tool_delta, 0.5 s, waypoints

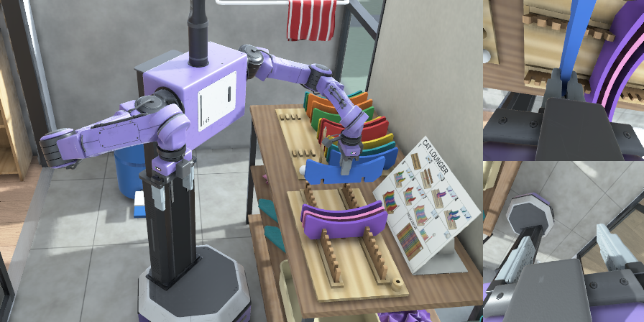R -142 825 987, 0 100 0, -59 0 -81, 94. L 399 1052 1414, 0 100 1, 12 1 -99, 11. Base. Camera 1244, 2 59 81, 100 -4 0

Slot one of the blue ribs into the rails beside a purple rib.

R500500500 L474576546499500500496 B500500500
